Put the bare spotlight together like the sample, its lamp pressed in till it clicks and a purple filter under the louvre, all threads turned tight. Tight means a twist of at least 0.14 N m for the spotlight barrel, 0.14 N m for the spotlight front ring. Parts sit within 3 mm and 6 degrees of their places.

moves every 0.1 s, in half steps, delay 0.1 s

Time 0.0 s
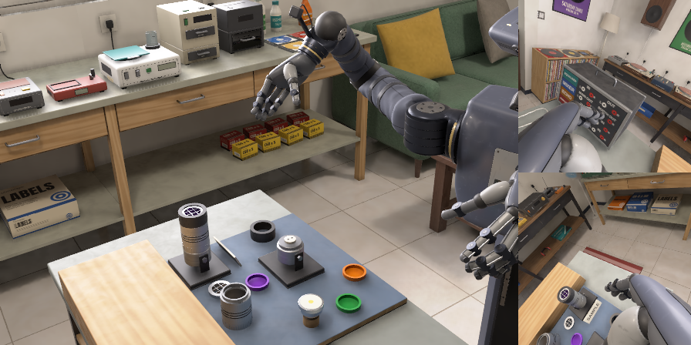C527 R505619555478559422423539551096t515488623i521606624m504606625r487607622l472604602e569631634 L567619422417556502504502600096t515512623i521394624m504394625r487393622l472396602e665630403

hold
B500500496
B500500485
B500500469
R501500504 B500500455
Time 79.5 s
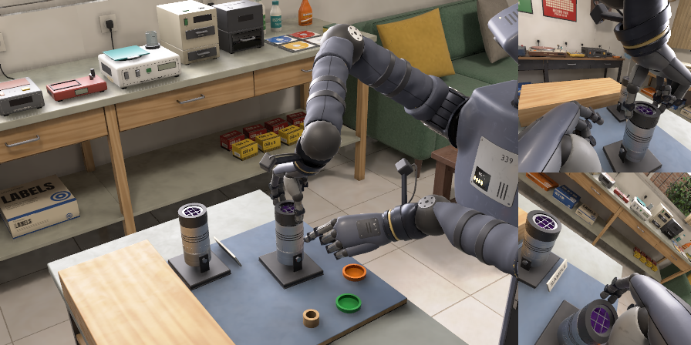C527 R510660513500600501439499579068t515505625i524588626m507588625r490541561l479539556e542588566 L530667493462568562592519535058t515503624i515403626m506456574r490459566l479461560e612628404

R500500500500402500500
R500500500500400498500r500500502l500500502e499500589
R500500500500400498500l500500502
R500500500498402500500r500499501e497524600
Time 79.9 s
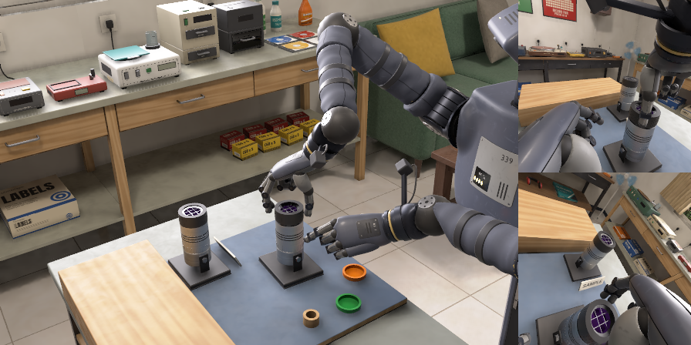C527 R509661513500600502401500514068t515505625i524588626m507588625r490541565l478539558e542588585 L530667493462568562592519535058t515503624i515403626m506456574r490459566l479461560e612628404

R500500500498402500500r500499501l501500502
R500500502498402498500e498544594
R500500502500406498500
R500500502498412500500
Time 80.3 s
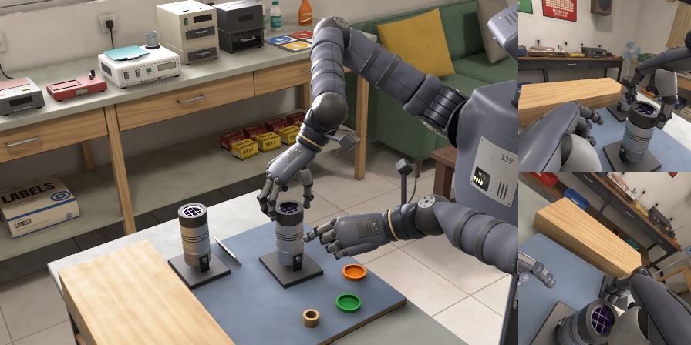C527 R510660513499600501418500443068t515505625i524588626m507588625r490540566l479539560e541597605 L530667493462568562592519535058t515503624i515403626m506456574r490459566l479461560e612628404

R498500500498418498500
R498502500500420498500e483568531
R498502500500420498500e476574516
R498502500500420498500
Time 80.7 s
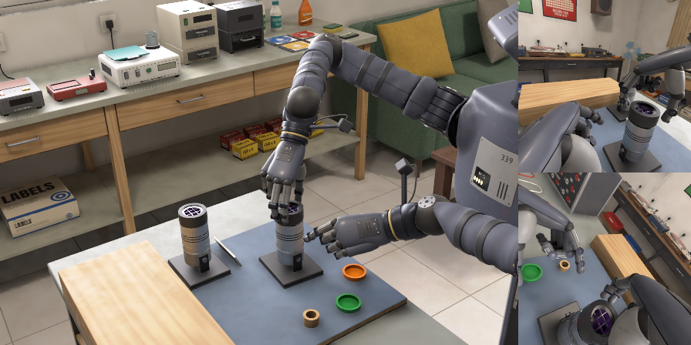C527 R510660512499600501467500405068t515505625i524588626m507588625r490540566l479539560e538611612 L530667493462569562592519535058t515503624i515403626m506456574r490459566l479461560e612628404

R498500500500418498500
R500502500500412498500
R500502500500406498500
R500502500500402500500e470524430
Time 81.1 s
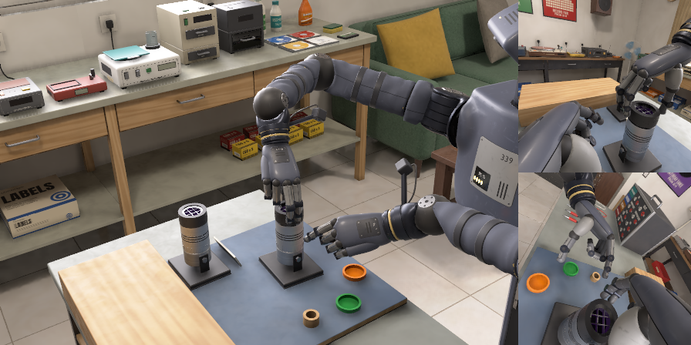C527 R510660513500600500533500406068t515505625i524588626m507588625r490540566l479539560e532621605 L530667493462569562592519535058t515503624i515403626m506456574r490459566l479461560e612628404

R500500500500400500500
R502500500500398500500e475508403
R502500500500398500500
R500500500502402500500e491498398
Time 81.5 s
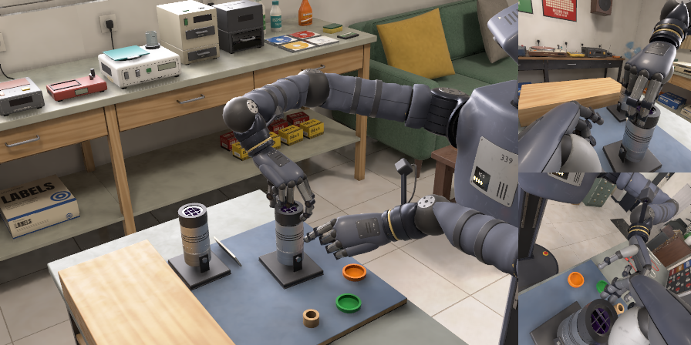C527 R510661513500600499585499447067t515505625i524588626m507588625r490540566l479539560e528623591 L530667493462569562592519535058t515503624i515403626m506456574r490459566l479461560e612628404

R500500500502430500500
hold
R500500502502494502500
hold
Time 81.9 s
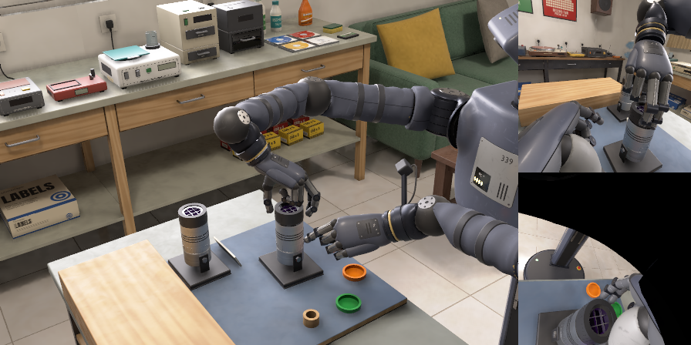C527 R510660512501600499599499485067t515505625i524588626m507588625r490540566l479539560e527623577 L530667493462568562592519535058t515503624i515403626m506456574r490459566l479461560e612628404

Rt500501500m500498500
Rt500510500i500491500m500490500
R500502500t500511500i500490500m500488500
R500502500t500511500i500490500m500488500
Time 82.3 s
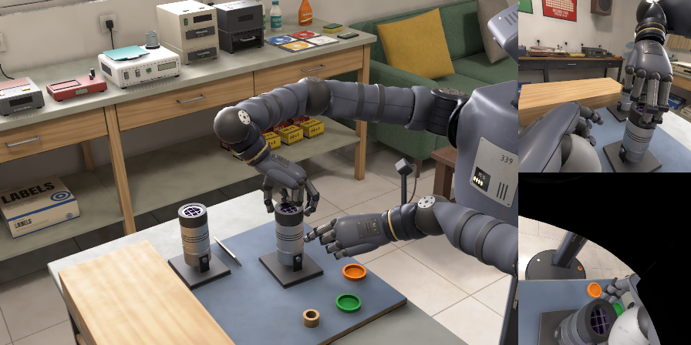C527 R510661513501600500599499486056t515510625i524581626m507581626r490540566l479539560e527623576 L530667493462568562592519535058t515503624i515403626m506456574r490459566l479461560e612628404

R500502500500502500500t500501500i500501500m500499500
R500502500500532500500t500512499i499497499m499495498r500500498l500500498
R500502500500574500500t501522497i499492499m499490497r500500497l500500497e502500573
R500502502500598500500t502528495i498489498m499488496
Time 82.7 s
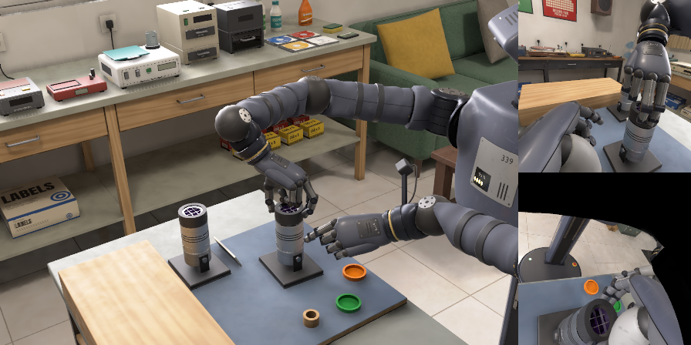C527 R510661512500600500591500459054t515511625i524581625m506580625r490540564l479539558e527623584 L530667493462568562592519535058t515503624i515403626m506456574r490459566l479461560e612628404

R500500502500604500500m500488497r500500497l501500497e520492604
R500500500500604500500t503528495i499486498m500486497r500500497
R500500500500604500500t503527495m500485497l501501498e531480588
R500500500498600500500r500500497l500500498
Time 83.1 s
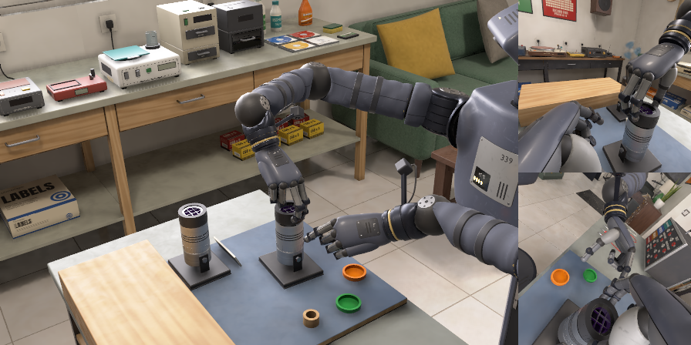C527 R510661513500600501544501410053t514512624i524581625m506580625r490540561l479539556e530621600 L530667493462568562592519535058t515503624i515403626m506456574r490459566l479461560e612628404

R502500500498592500500e533456553
R502500500500586502500t503527495r500501497l500500498
R500500498500582502500
R500500498500580500500e520448501
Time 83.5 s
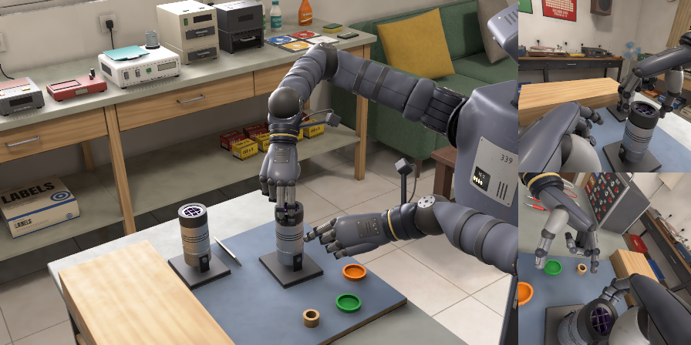C527 R509661513500600500469500405053t514512624i525580625m506580625r491541558l479540553e538610612 L530667493462568562592519535058t515503624i515403626m506456574r490459566l479461560e612628404

R500500500500580500500t504528495r499501498l500501499
R500500500500580502500e515438467
R502500498502584502500
R502500498502592502500i498487499r500502499l500501499e506440430
